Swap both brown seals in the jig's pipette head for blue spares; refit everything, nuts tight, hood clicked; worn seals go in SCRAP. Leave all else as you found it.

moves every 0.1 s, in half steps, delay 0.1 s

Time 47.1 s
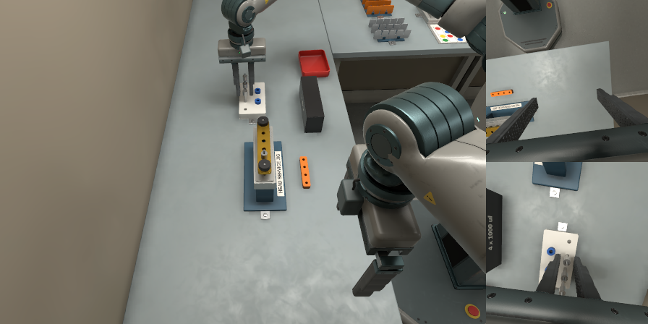C552 R492664445500600500400500501029e563581490 L537620300500600500499500400128e584566230

R503496499
R503492499
R503474499e501484494
R502444501
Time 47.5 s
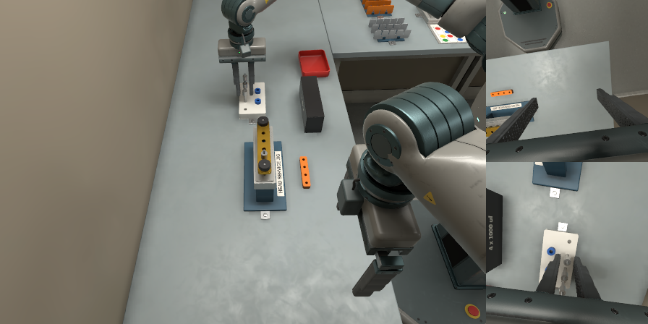C552 R493664445500600500400500501029e563580490 L537620300500600500499500400128e584566230

R502412496
R502386488
R507380467
R512388440
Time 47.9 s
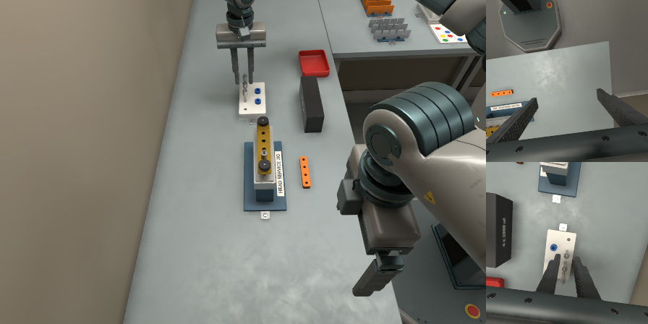C552 R493647443500600500400500501029e565572488 L537620300500600500499500400128e584566230

R517412411e487448445
R521442386e478458436
R524470372e471468427
R524486365e467478423
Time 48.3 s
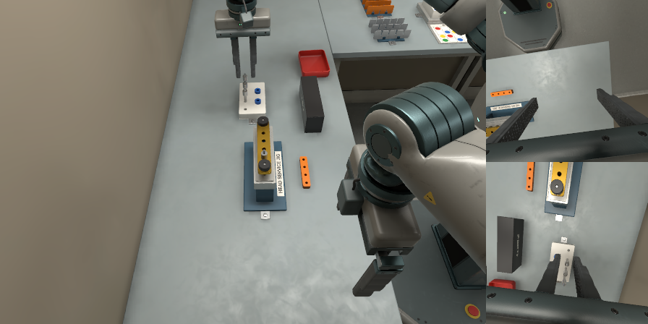C552 R495636430500600500400500501029e564566482 L537620300500600500499500400128e583566230

R524496365e466482420
R525498363
R525498366
R526498364
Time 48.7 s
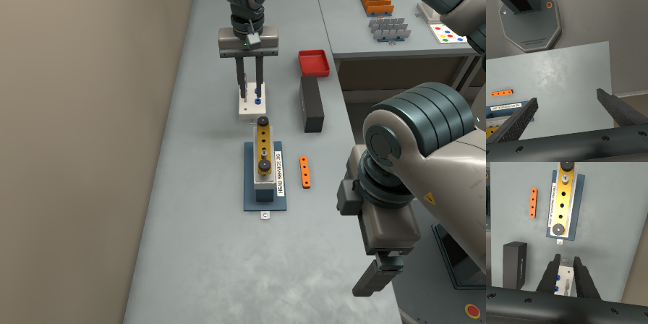C552 R499635404500600501400500501029e557561466 L537620300500600500499500400128e583566230

R526498364
R525498363e473492399
R524506368
R523520374
